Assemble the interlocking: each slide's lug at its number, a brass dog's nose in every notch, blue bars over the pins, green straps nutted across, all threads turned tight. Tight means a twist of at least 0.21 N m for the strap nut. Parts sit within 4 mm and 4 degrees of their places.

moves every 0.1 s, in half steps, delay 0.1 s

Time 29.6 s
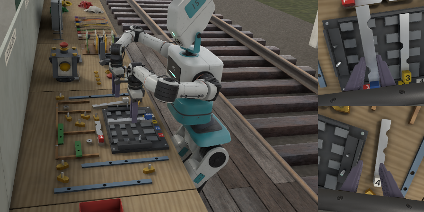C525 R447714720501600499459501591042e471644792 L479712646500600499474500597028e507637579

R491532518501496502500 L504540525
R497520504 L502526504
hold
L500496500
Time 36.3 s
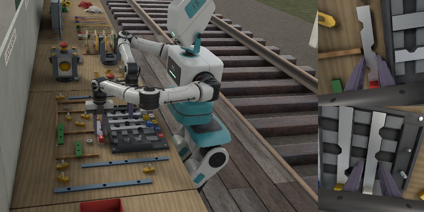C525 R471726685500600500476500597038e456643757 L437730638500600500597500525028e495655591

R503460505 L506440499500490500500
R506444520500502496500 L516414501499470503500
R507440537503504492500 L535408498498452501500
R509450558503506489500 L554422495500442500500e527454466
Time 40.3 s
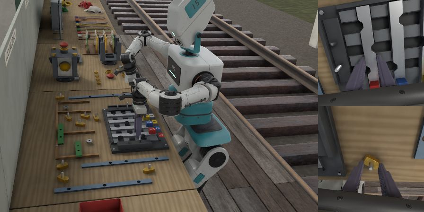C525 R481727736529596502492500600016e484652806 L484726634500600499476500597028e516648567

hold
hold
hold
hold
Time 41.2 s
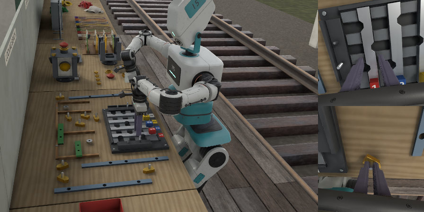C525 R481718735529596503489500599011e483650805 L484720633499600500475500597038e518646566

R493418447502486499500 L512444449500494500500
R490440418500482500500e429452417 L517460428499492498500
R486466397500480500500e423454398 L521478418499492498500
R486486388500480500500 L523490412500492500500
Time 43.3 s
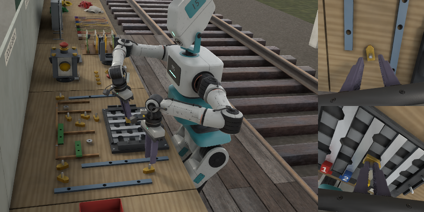C525 R471714658523596517440500580011e458644721 L501718571500600500454500589038e573654551

R500528500 L499536498
R500532500 L499540498
R500528500 L500534500
R500518500 L500520500
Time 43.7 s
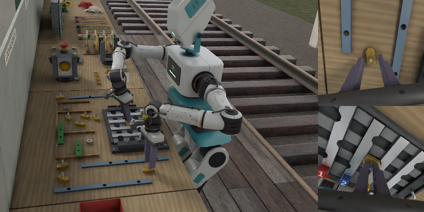C525 R471721659524596518440500580011e457648721 L500726570500600500455500589038e573655551

R500508500 L500508500
hold
hold
R500502500502500499511 L500500500500500500462
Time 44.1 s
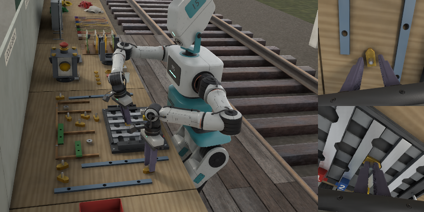C525 R471723658523596517440500580011e457648721 L500727570500600500455500589038e573655551

hold
hold
hold
hold
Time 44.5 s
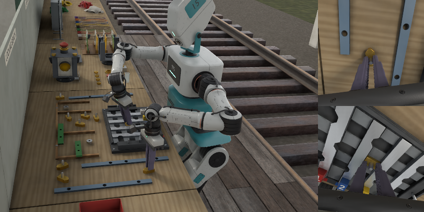C525 R471723658524595518440500580022e457649721 L500727570500600500455500589011e573655551

hold
R500494500 L498494501
R500476500 L499470503500502500500
R494458501499502503516 L496442506500510500500
R473446500498512505500 L488420517500530500500
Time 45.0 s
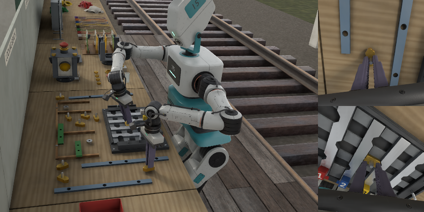C525 R470718658523596518440499580022e457646721 L500721571500600500458500591011e573655551

R448448499496522506500 L475412535500550500500e459474499
R422464501495530507500 L461430556499566498500e436464499
R407484502494536510500 L450456573499574498500e418470501
R400496502495538512500 L444480580500576500500e411474510
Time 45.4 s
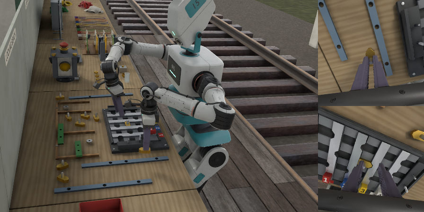C525 R455710659520597510459500591038e457642725 L492706582500600499504501600011e559649551

R400498502496538513500 L441494586501578502500e409476515
R400500502497538515500 L441498586501578502500
R398502503497538515500 L441502586500576500500
R399506504498536514500 L441504586500576500500
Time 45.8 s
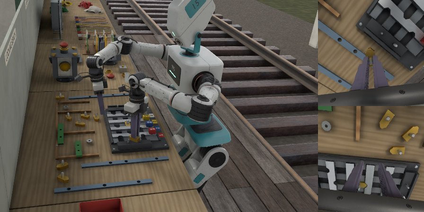C525 R435710659513599503484500599038e457642726 L481705599500600499554500584011e543645554

R401508503500536513500 L441508586503576501500
R407516502500536513500 L446520579503572501500
R418526501500532513500 L455530566501566502500e435506540
R445532501501526511500 L471538540501546502500e464508523
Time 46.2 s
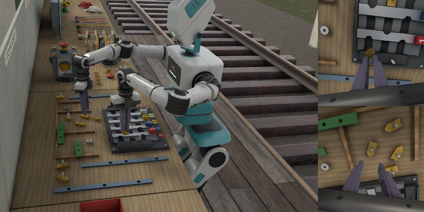C525 R412713660504600500515500599038e459646717 L467710619501600500593499537011e519645565

R471530501502518508500 L488538515501524502500
R490518498 L498524501501510502500
hold
R500502500
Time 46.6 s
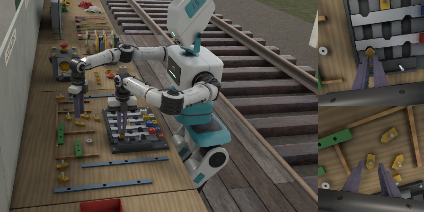C525 R408717660500600500523499597038e460649714 L466715621500600500597500525011e517647566

L500498500
R500500500
hold
R501508497498500501500 L500506500
R501524497 L499518498
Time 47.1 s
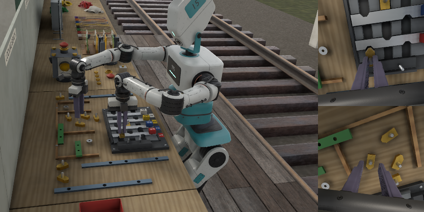C525 R408718660500600500523500597038e460649714 L466715621500600500597500526011e517647566

R502536499 L499528498
R500540500 L500532500
R498532501 L500528500
R500520500 L500518500
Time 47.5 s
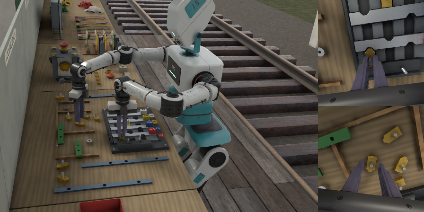C525 R408725660500600500523500597038e459653715 L465722620500600500597500526011e517650566

R500510500 L500508500
hold
hold
hold
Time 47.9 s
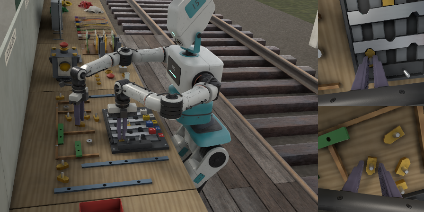C525 R408727660500600500523500597038e459654715 L465723620500600500597500526011e517651566

R500498500500500500462 L500500500500500500511
hold
hold
hold
hold
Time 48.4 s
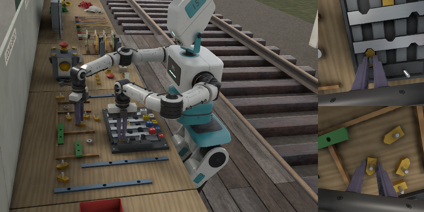C525 R408727660500600500523500597016e459654715 L465724620500600500597500526015e517651566

hold
R502496499 L500494500
R502478499 L500472500
R502456499500504500500 L495448496500502500516
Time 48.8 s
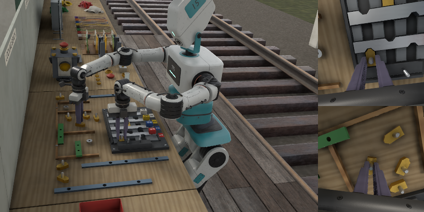C525 R408726660500600500523500597011e459653715 L465721620500600500597500526022e517650566

R511436499500512500500 L482438482497510499500
R524426499500522500500 L460446462495520498500
R543428496500536500500 L435468439490536498500e480480519
R562440493500546500500e497444538 L415490422487550500500e478488523
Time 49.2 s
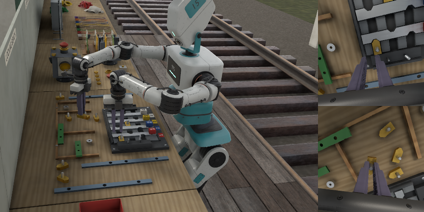C525 R414711659499600500539501592011e458643720 L457710612501600496600500510038e515645568

R579462491499550498500 L409500414485554501500e471494526
R589482490499552498500 L406500413484554504500
R594496490501552497500 L404500412485554505500
R593500489501550497500 L404500412484554508500
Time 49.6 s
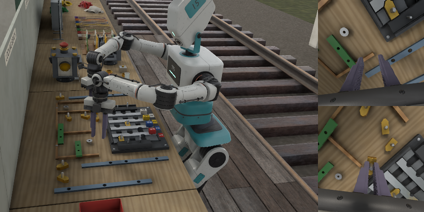C525 R433705657499600500571501570011e458634728 L436710593496599486595499469038e509645574

R591506489499550498500 L402500413485554510500
R589510490499552498500 L402502418485554510500
R583524491499550498500e506482499 L406508422486552512500
R568534492499544498500 L421518433489544510500
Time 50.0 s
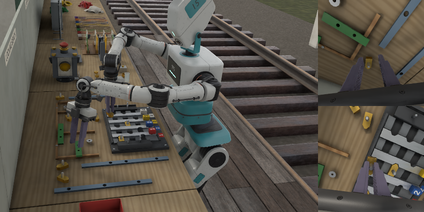C525 R452708655499600500592501539011e459630729 L416710575484597481575500434038e502648582

R540538495499530498500 L453534461493526508500
R513534500500514500500 L483542488
R503520501 L496528497
hold
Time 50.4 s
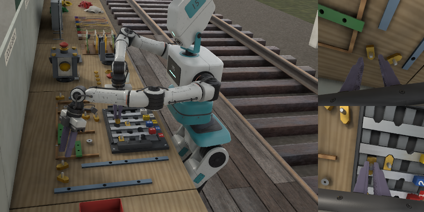C525 R457715655499600500597501525011e459631728 L410717570478596481567500426038e500652584

hold
hold
hold
R497510499499502498500 L496514497
R497522499501504497500 L490528494
